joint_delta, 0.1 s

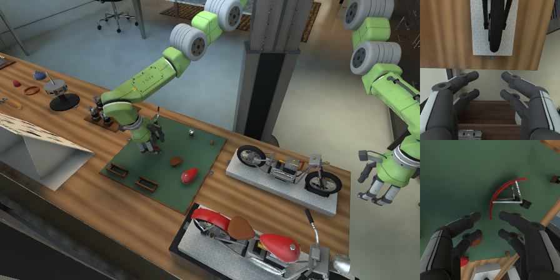R joints 44 45 15 19 143 119 -76, 449 -533 48, -18 27 -95, -97 13 22, 30, tips 19 -23 147, 18 23 146, -18 23 147, -18 -23 147. L joints -4 54 -2 45 41 -120 20, 680 153 132, 0 0 -100, -91 42 0, 39, tips 19 27 147, 18 -28 146, -18 -27 147, -18 27 146. Torso joints 780. Base. Camera 989 -327 689, -66 1 -75, -1 100 2

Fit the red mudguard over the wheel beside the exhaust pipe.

R499498480508513478513491t500505500i500495500m500495500r500505500 Lt500500500i500500500m500500500r500500500 B500500500
